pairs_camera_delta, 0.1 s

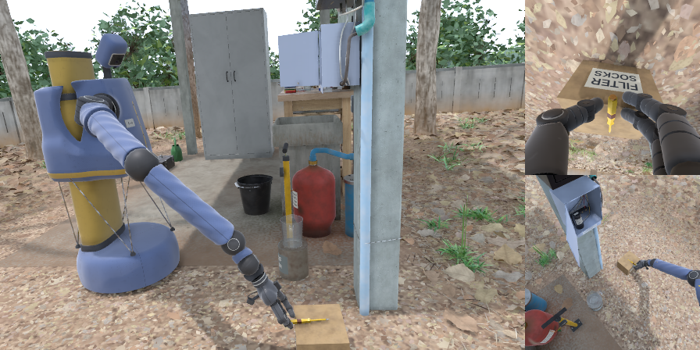R 95 531 1348, 55 81 19, -2 -21 98, 30, tips 0 -27 176, 15 26 178, -15 25 178. Camera 1055, -7 -96 -27

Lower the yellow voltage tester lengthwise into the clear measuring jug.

position x=+3 y=+2 z=+0 rotation rx=-0.1 ry=+0.2 rz=+0.0 grip=+1 thumb thumb_x=+0 thumb_y=+0 thumb_z=+0 index index_x=+0 index_y=+0 index_z=+0 middle middle_x=+0 middle_y=+0 middle_z=+0
